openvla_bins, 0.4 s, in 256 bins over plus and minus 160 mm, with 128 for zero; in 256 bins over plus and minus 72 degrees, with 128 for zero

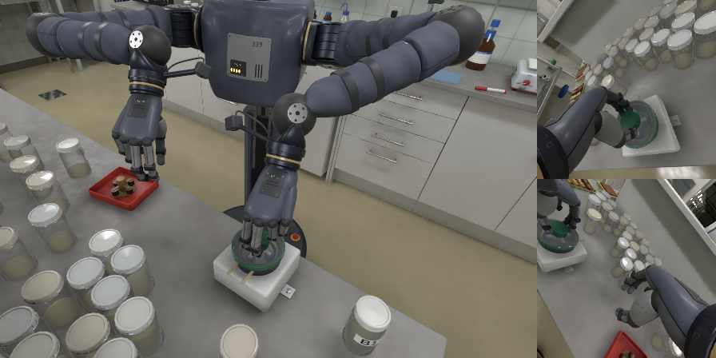R -222 -23 591, -5 77 63, -10 63 -77, 35, tips 15 21 124, 24 72 125, 6 72 125, -10 41 66, -21 39 59. L -16 105 541, -5 77 63, 34 -58 74, 29, tips 15 -24 124, 24 -68 125, 5 -68 125, -10 -43 55, -22 -42 51. Base. Camera 535, 5 -77 -63

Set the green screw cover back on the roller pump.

128 128 128 128 128 128 94 128 128 128 128 128 128 128 128 128 128 128 128 128 128 128 128 128 128 126 168 160 38 128 128 128 128 128 128 128 128 128 128 128 128 128 128 128 128 128 128
